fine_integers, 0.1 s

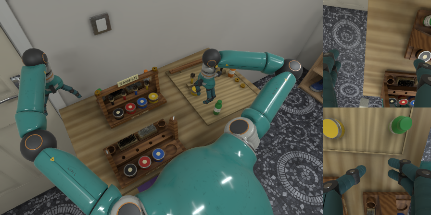R 376 -329 138, 0 0 -100, -100 0 0, 38, tips 0 -28 145, 12 27 147, -12 27 147. L 645 238 225, 0 0 -100, 0 -100 0, 126, tips 0 75 145, 12 -74 147, -12 -74 147. Base. Camera -68 218 924, 51 -35 -79, -58 -82 -1
37565,-32940,13802,-22146,22240,-2,3819,0,-2839,14532,1151,2693,14654,-1152,2686,14654,64544,23807,22454,31367,2,-55,12610,0,7515,14544,1152,-7407,14654,-1151,-7407,14654,0,0,0

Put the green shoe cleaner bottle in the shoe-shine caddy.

34513,-37520,13934,-22252,22150,-86,3793,0,-2851,14530,1151,2644,14640,-1151,2637,14640,64528,23825,22462,31374,3,-51,12610,0,7514,14544,1151,-7407,14654,-1152,-7407,14654,1,3,0
